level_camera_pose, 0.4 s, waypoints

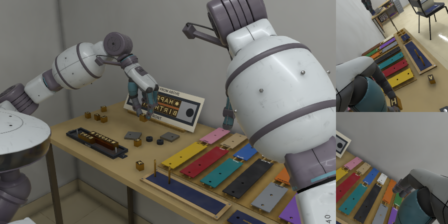R 175 275 670, 0 100 0, 64 0 77, 119, tips 21 -14 152, 30 130 154, 6 130 155. L -77 425 1021, 3 100 -1, -83 3 55, 8, tips 21 -37 153, 24 -76 155, 9 -55 80. Base. Camera 562, 0 38 92, 100 -1 0
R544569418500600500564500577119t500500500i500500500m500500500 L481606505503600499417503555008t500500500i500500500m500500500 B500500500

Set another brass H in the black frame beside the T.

L459594511504600500400504508000t501488497i501510497m500500499
